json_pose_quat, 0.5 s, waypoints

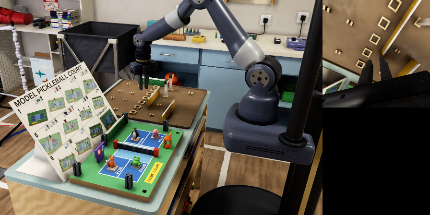R 574 -122 110, 0 1 -100, -69 -72 0, 18. Base. Camera 120 1118 656, 25 -86 -44, -96 -29 1
{"arm": {"position": [0.574, -0.122, 0.110], "rotation": [0.002, -0.927, 0.374, 0.003], "gripper": 0.018}, "base": [0.000, 0.000, 0.000]}

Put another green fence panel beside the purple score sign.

{"arm": {"position": [0.568, -0.316, 0.105], "rotation": [-0.002, -0.992, 0.130, 0.003]}}
